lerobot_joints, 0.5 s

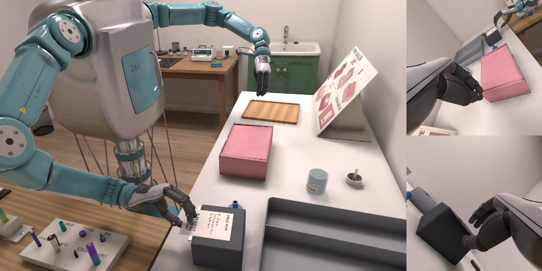R joints 26 67 -92 106 -71 -84 129, 395 -387 79, 80 -25 -54, 57 3 82, 28, tips 15 25 124, 21 69 125, 4 68 125. L joints 91 50 -105 87 -48 41 122, 509 182 181, -1 -18 -98, -33 93 -17, 0, tips 15 -43 124, 22 -53 125, 4 -50 125. Torso joints 378. Base. Camera 576 -777 553, -26 82 -50, 96 27 -6
{"right_j1.pos": 25.9, "right_j2.pos": 67.4, "right_j3.pos": -92.0, "right_j4.pos": 105.8, "right_j5.pos": -71.3, "right_j6.pos": -84.4, "right_j7.pos": 129.2, "right_grip.pos": 29, "right_thumb_x.pos": 15.1, "right_thumb_y.pos": 25.3, "right_thumb_z.pos": 123.9, "right_index_x.pos": 21.0, "right_index_y.pos": 68.7, "right_index_z.pos": 125.1, "right_middle_x.pos": 4.2, "right_middle_y.pos": 68.3, "right_middle_z.pos": 124.9, "left_j1.pos": 91.2, "left_j2.pos": 50.3, "left_j3.pos": -105.0, "left_j4.pos": 86.6, "left_j5.pos": -47.7, "left_j6.pos": 41.3, "left_j7.pos": 121.7, "left_grip.pos": 0, "left_thumb_x.pos": 14.9, "left_thumb_y.pos": -43.0, "left_thumb_z.pos": 124.3, "left_index_x.pos": 21.7, "left_index_y.pos": -52.9, "left_index_z.pos": 125.2, "left_middle_x.pos": 4.3, "left_middle_y.pos": -50.3, "left_middle_z.pos": 125.4, "t1.pos": 378.2, "forward.pos": 0.0, "left.pos": 0.0, "turn_left.pos": 0.0}

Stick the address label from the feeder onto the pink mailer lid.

{"right_j1.pos": 26.1, "right_j2.pos": 67.3, "right_j3.pos": -91.9, "right_j4.pos": 105.3, "right_j5.pos": -71.1, "right_j6.pos": -83.9, "right_j7.pos": 129.4, "right_grip.pos": 21, "right_thumb_x.pos": 15.1, "right_thumb_y.pos": 29.3, "right_thumb_z.pos": 123.9, "right_index_x.pos": 21.0, "right_index_y.pos": 64.8, "right_index_z.pos": 125.1, "right_middle_x.pos": 4.2, "right_middle_y.pos": 64.3, "right_middle_z.pos": 124.9, "left_j1.pos": 91.2, "left_j2.pos": 50.3, "left_j3.pos": -105.0, "left_j4.pos": 86.6, "left_j5.pos": -47.7, "left_j6.pos": 41.3, "left_j7.pos": 121.7, "left_grip.pos": 0, "left_thumb_x.pos": 14.8, "left_thumb_y.pos": -46.0, "left_thumb_z.pos": 122.4, "left_index_x.pos": 21.3, "left_index_y.pos": -50.1, "left_index_z.pos": 124.4, "left_middle_x.pos": 4.4, "left_middle_y.pos": -49.3, "left_middle_z.pos": 125.0, "t1.pos": 378.2, "forward.pos": 0.1, "left.pos": 0.1, "turn_left.pos": 0.0}
